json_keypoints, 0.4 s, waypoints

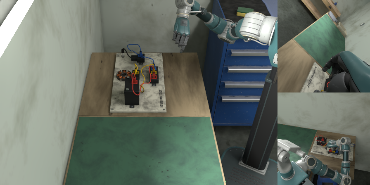R 108 -476 221, 23 -9 -97, 83 54 14, 31, tips 15 15 124, 15 78 126, 7 44 74, -10 41 66, -22 39 59. Base. Camera 1387 66 1096, -65 -40 -65, -52 86 -1
{"arm": {"points": [80.8, -465.1, 337.1, 87.0, -489.7, 217.1, 128.9, -462.3, 224.3], "thumb": [15.2, 15.3, 124.2], "index": [15.2, 78.1, 125.6], "middle": [6.5, 43.9, 74.0], "ring": [-10.1, 40.7, 66.1], "little": [-21.7, 39.1, 59.2]}, "base": [0.0, 0.0, 0.000]}

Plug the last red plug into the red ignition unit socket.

{"done": true}
